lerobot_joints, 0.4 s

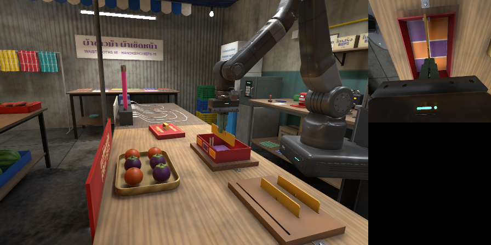R joints -16 32 102 0 46 86, 470 53 107, 0 0 -100, 94 34 0, 2. Torso joints 444. Base. Camera 569 815 316, 6 -97 -24, -100 -7 1
{"j1.pos": -16.3, "j2.pos": 31.6, "j3.pos": 102.2, "j4.pos": 0.3, "j5.pos": 46.2, "j6.pos": 86.0, "grip.pos": 2, "t1.pos": 444.3, "forward.pos": 0.0, "left.pos": 0.0, "turn_left.pos": 0.0}

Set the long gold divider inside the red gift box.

{"j1.pos": -16.5, "j2.pos": 35.9, "j3.pos": 103.7, "j4.pos": 0.4, "j5.pos": 40.1, "j6.pos": 86.1, "grip.pos": 0, "t1.pos": 444.3, "forward.pos": -0.1, "left.pos": 0.1, "turn_left.pos": 0.0}
